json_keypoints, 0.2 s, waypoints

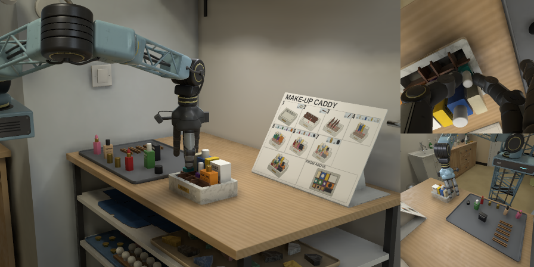R 601 -273 92, 2 5 -100, 40 92 5, 14, tips 0 -20 175, 30 95 176, 0 17 178, -30 95 176. Camera -156 -1680 544, 48 85 -22, 87 -50 -1
{"arm": {"points": [598.6, -279.0, 211.6, 594.3, -289.1, 90.8, 607.9, -257.8, 92.6], "thumb": [0.0, -20.0, 175.5], "index": [30.3, 95.2, 176.3], "middle": [0.0, 17.5, 178.2], "ring": [-30.3, 94.8, 176.1]}}

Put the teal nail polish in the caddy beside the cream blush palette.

{"arm": {"points": [597.7, -280.3, 210.8, 592.1, -292.2, 89.8, 608.4, -256.0, 92.0], "thumb": [0.0, -23.5, 175.5], "index": [30.3, 94.8, 176.5], "middle": [0.0, 20.5, 178.2], "ring": [-30.3, 94.4, 176.2]}}
